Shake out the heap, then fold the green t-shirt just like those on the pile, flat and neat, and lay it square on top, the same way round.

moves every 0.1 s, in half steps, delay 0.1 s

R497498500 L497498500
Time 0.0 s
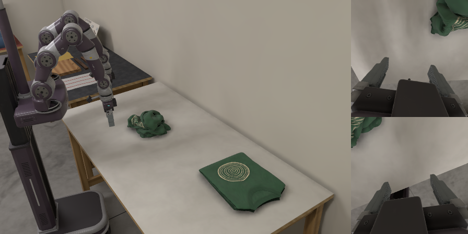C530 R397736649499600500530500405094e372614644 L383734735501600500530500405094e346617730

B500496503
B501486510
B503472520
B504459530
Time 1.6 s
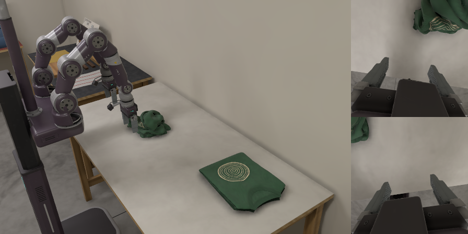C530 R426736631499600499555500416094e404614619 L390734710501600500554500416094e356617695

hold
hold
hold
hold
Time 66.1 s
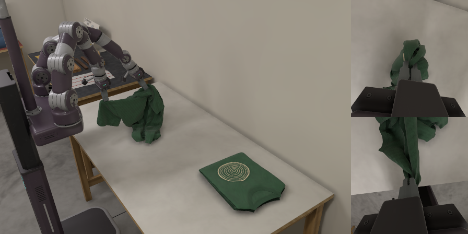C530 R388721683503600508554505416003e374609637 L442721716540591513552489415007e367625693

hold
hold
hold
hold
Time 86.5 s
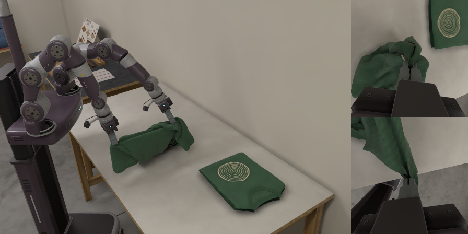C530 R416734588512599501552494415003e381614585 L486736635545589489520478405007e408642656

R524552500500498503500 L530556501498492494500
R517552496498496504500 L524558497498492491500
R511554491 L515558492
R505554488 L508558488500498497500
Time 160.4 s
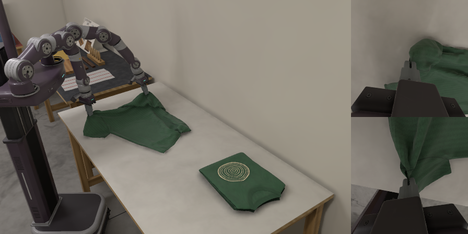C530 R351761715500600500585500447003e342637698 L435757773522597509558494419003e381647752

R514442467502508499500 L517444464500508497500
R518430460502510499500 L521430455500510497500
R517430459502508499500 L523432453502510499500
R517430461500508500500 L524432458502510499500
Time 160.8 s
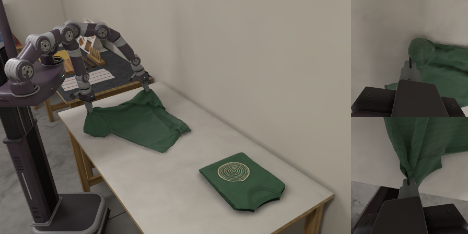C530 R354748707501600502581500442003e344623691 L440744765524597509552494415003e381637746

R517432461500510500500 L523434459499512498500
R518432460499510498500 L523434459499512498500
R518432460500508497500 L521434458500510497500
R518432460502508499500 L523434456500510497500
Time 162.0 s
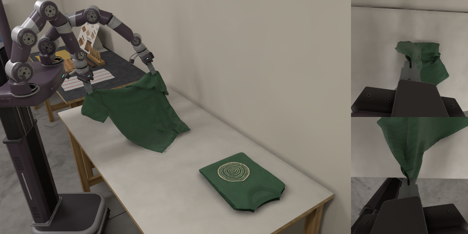C530 R367707683509599507569499427003e339585658 L456704739539592504534490407003e376611730

R521434458502508493500 L524434458501508486500
R521434458503510495500 L526434456501506486500
R523434459503510495500 L526432456500506484500
R523434459503508492500 L524432458500508484500
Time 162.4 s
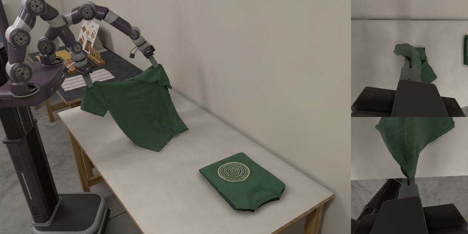C530 R372693674514599509564498423003e331577646 L461690730548588502528487405003e372605726

R523434459503508492500 L524432458501508486500
R521434460502508493500 L524432458501508486500
R523432459502508493500 L524432458499506487500
R525432459502508487500 L524432461498504486500
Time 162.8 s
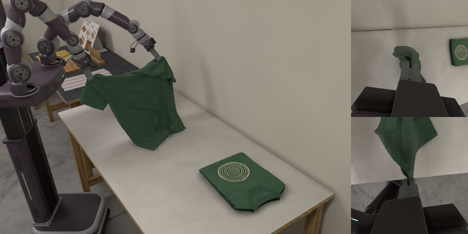C530 R377679666520597511559497419003e320572637 L467675720557582500521485403003e370601722

R527432461501510483500 L525432459497504484500
R524432461501510480500 L523430459496504483500
R524430461501508480500 L523430459496504483500
R524430461500508482500 L524430461497504484500
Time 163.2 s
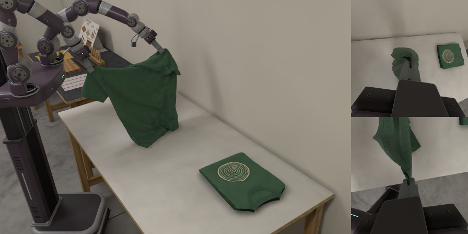C530 R383664657533594511553492415003e309570631 L473661711566575496517480403003e368598719

R525430462500510482500 L524432461497504484500
R525432462503510482500 L524432461497504484500
R525430459503510482500 L524428461496504483500
R524430461501510480500e468496496 L521430460496504483500
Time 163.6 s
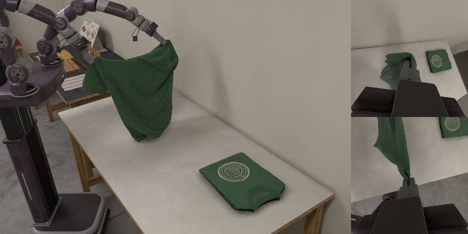C530 R389649649546588510545487412003e299570629 L478646703574567492511476404003e368597716

R522430462501510480500e472496498 L522430462498504483500
R522430462500508482500 L522430462497504484500
R524428461500510482500 L522430462496504483500
R525430462503510482500 L521430463496504483500
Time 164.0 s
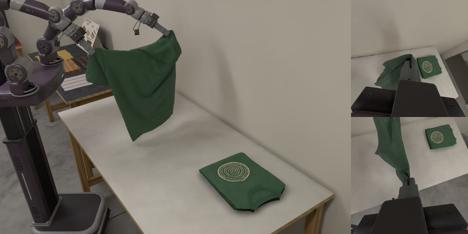C530 R395634640558581508537482409003e294570629 L483631694581558489506473404003e369597713

R522436465503508482500 L521432466497504484500
R511458480501506489500 L511458480499502490500
R502484493 L502484493
R497496500499500498500
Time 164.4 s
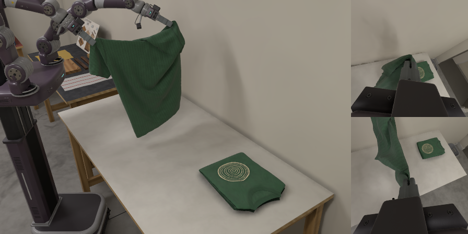C530 R399624634566575506531480407003e292570630 L487620688585550486502471404003e371600711

hold
hold
hold
hold
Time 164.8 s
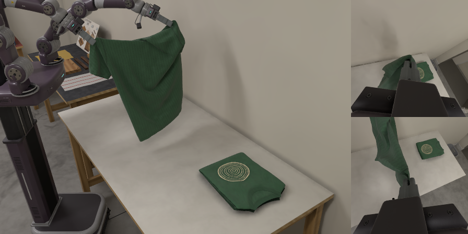C530 R399624634567574506531479407003e292570630 L487620688585550486502471404003e371599711

R497498503 L497498503
hold
L495498504499500498500
R496498501 L497498503
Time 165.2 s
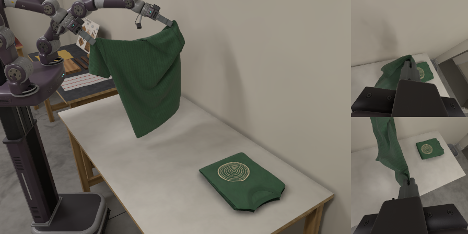C530 R399624634567574506531479407003e292570630 L487620688585550486502471404003e370599711

hold
hold
hold
hold
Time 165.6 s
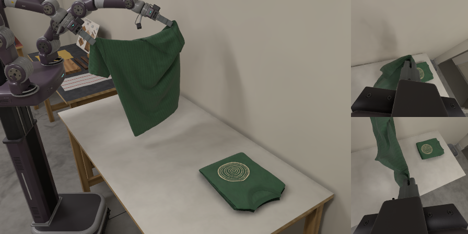C530 R399624634567574506531479407003e292570630 L487620689586550486502471404003e370599711

hold
hold
hold
hold
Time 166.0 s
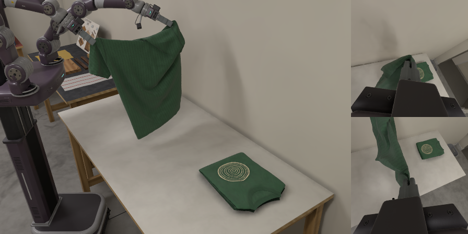C530 R399624634567574506531479407003e292570630 L487620689586550486502471404003e370599711

hold
hold
hold
hold
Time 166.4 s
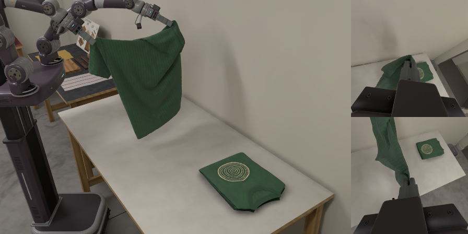C530 R399624634567574506531479407003e292570630 L487620689586550486502471404003e370599711

hold
hold
hold
hold
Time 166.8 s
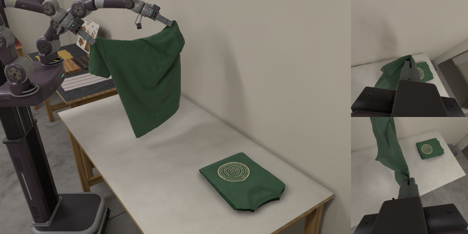C530 R399624634567574506531479407003e292570630 L487620689586550486502471404003e370599711

hold
hold
hold
hold
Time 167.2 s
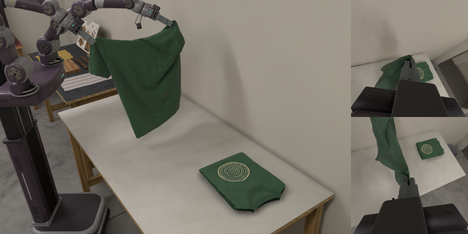C530 R399624634567574506531479407003e292570630 L487620689586550486502471404003e370599711

hold
hold
hold
R495506504504500502500 L493524501510508502500
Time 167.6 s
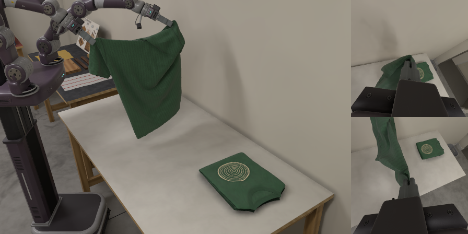C530 R399624635566574506531480407003e292570630 L487621689585550486501472404003e370599711

R495512507508500503500 L489552502519514507500
R497514505511500506500 L487564501522514510500
R497514505511500506500 L487564501522514510500
R495516504510500505500 L487564501524516509500
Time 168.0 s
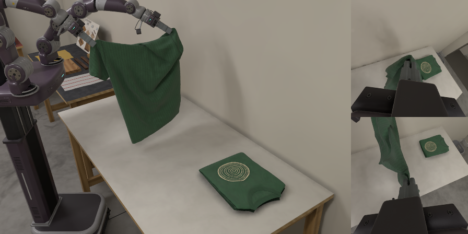C530 R399627636564576511531487406003e294569630 L485634689581557486493486401003e371600711

R494516505510500505500 L486562502522516507500
R494514505511500506500 L486560502521514508500
R495514507509500508500 L486560502524514509500
R495514507508500506500 L487564503524516509500
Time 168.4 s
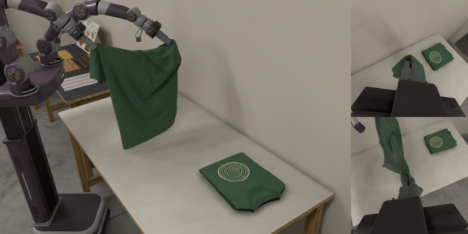C530 R398631637559579517532497405003e296569631 L483649689575565488480504402003e372603711

R497514505510500505500 L489564502522516510500
R495514504511500506500 L489562502522514510500
R495512504510500505500 L487556501521514506500
R495506504505500503500 L490534501514510504500
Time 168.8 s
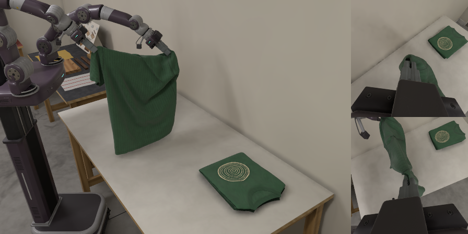C530 R398634638556580522532504405003e299569631 L481662689570571490470516406003e375607710

hold
L496496501
hold
hold
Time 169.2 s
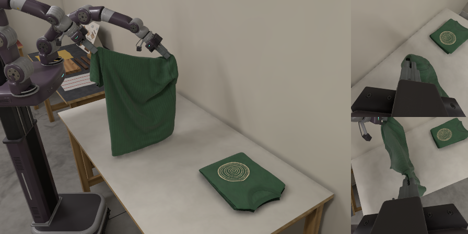C530 R398634638556580523532505405003e299569631 L481663689569572491469518407003e375608710

hold
hold
R494498502 L497498503 B500499500
R494498505 L495498507 B501498500
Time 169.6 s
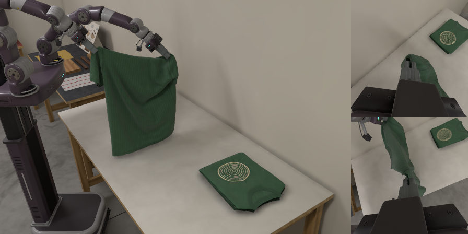C530 R398635638556580523532505405003e299569631 L481663689569572491469518407003e375608709

R492498507 L494496508 B502497500
R492498507 L492496507 B503496500
R492498509 L492500509 B503495500
R492498512 L492500512 B503495500
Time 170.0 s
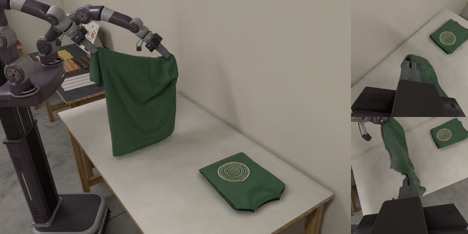C530 R398635638556580523532505405003e299569629 L481663689569572491469518407003e375606709

R489498515 L489496515 B504494500
R486498517 L486496517 B505492500
R486498517 L487498519 B505491500
R488498516 L489498518 B505491501
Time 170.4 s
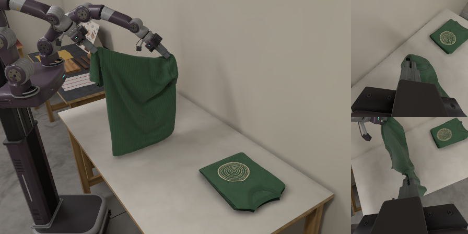C530 R398635638556580523532505405003e299569625 L481663690569572491469518407003e375604707

R486498520 L487498519 B506490501
R484498524 L486498523 B507489500
R484498524 L484498524 B507489500
R484498524 L484496524 B507488500
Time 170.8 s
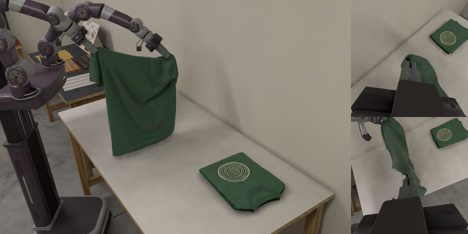C530 R398635638556580523532505405003e299570619 L481663690569572491469518407003e376601705

R483498526 L483498526 B507487500
R481498527 L483496526 B508487500
R481498527 L481498527 B508487500
R482498529 L482498529 B508486500
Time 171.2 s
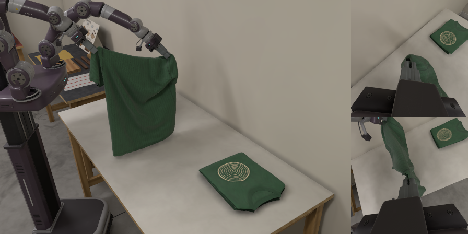C530 R398635638556580523532505405003e300570612 L481663690569572491469518407003e376598702

R482498531 L484498530 B508486501
R481496530 L481498530 B509486501
R479498531 L481496530 B509485500
R479498531 L482498531 B509485500
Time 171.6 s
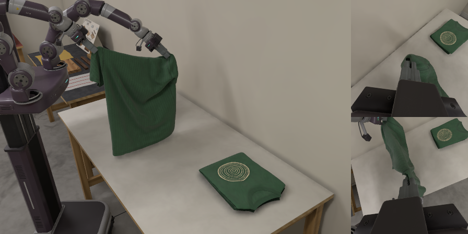C530 R398635639556580523532505405003e302570603 L481663690569572491469518407003e377595699

R481498530 L482498529 B509485500
R481498530 L481498530 B509486500
R481498530 L481498530 B508486500
R479498531 L481498530 B508486500
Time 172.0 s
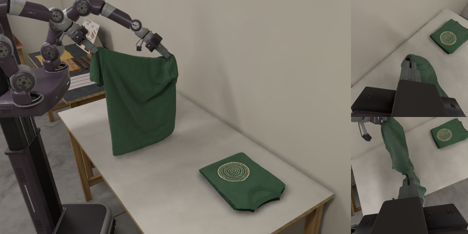C530 R398635639556580522532504405003e307570594 L481663690569572491469518407003e378593696

R478498530 L481498530 B508486500
R481498527 L482496529 B508486501
R483498526503500500500 L483498526 B508487501
R483498526 L484498524 B508488500
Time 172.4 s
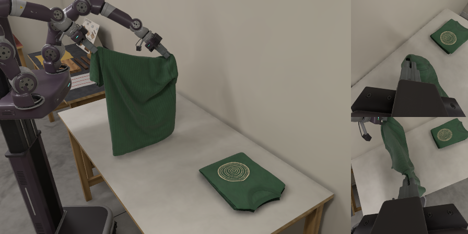C530 R398635639556580523532505405003e312570586 L481663690569572491469518407003e378592693

R483498526 L484498524 B507488500
R484498524 L484498524 B507488500
R484498522 L484496522 B507489500
R485498519 L486498520 B506490500
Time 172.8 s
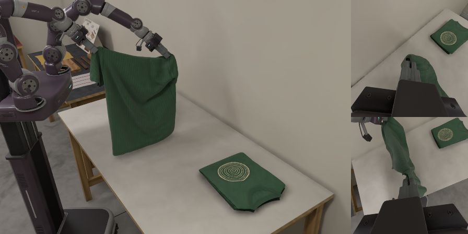C530 R398635639556580523532505405003e316570580 L481663690569572491469518407003e379591690

R487498519 L487498519 B505491500
R487498519 L487498519 B505491500
R488498516 L488498516 B505492500
R488500513 L491498514 B504493500
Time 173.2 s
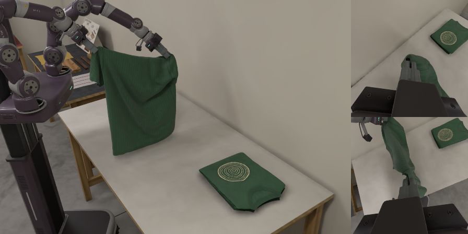C530 R398634639556580523532505405003e320570576 L481663690569572491469518407003e379591687

R491498511 L491498511 B503495500
R491498511 L492496509 B503495501
R491498508500500500500 L494496508 B503496501
R494498505 L494498505 B502497500
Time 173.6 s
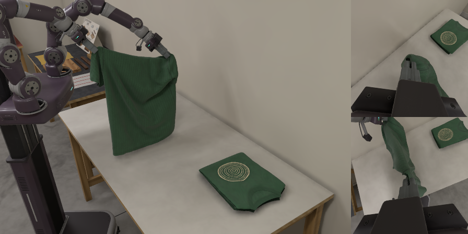C530 R398635639556580523532505405003e323570575 L481663691569572491469518407003e380591686

R496498501
R496498501 L496498501
L496496501
hold
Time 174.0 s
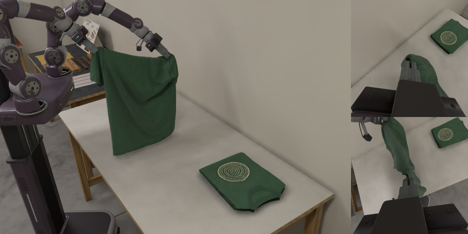C530 R398635639556580523532505405003e323570574 L481663691569572491469518407003e380591686

hold
hold
hold
hold
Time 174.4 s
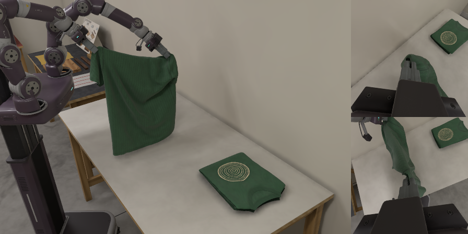C530 R398635639556580523532505405003e323570574 L481663691569572491469518407003e380591686

hold
hold
L496500498507506508500
L495502497513514515500
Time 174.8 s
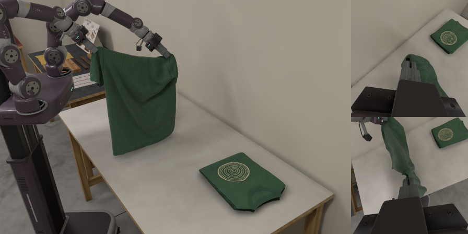C530 R398635639556580523532505405003e323570574 L481663691566575491465520408003e380591686

L495502497517516517500
L496502495517514517500
L495502497516514518500
L493502498514516517500
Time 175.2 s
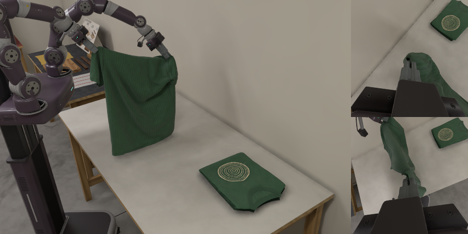C530 R398635639556580523532505405003e323570574 L480664690554584494452525416003e384591685

L493502498516516515500
L493500498517514517500
L493500498516514518500
L495500497516516518500
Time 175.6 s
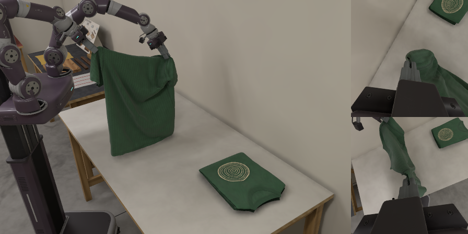C530 R398635639556580523532505405003e323570574 L479665690542591500440528425003e388593684

L495502497517516517500
L493502498516514515500
L494498500509508511500
hold
